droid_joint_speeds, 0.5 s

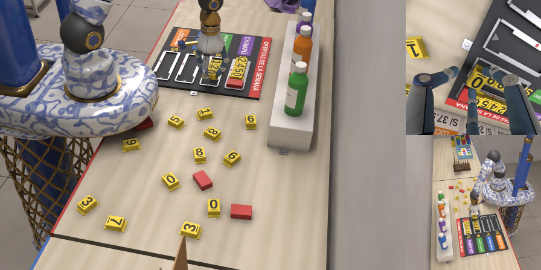R joints -56 32 -16 122 17 28 -60, 342 257 68, 0 -1 -100, 5 100 -1, 47, tips 0 -39 147, 26 12 149, -25 12 150. Torso joints 583. Base. Camera 601 -959 945, -17 71 -68, 97 22 0

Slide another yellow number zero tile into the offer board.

[0.02, 0.04, 0.05, -0.01, 0.00, -0.04, -0.05, 0.77, 0.000, 0.000, 0.000, 0.000, 0.000, 0.000, 0.000, 0.000, 0.000, 0.000, 0.000, 0.000, 0.000]
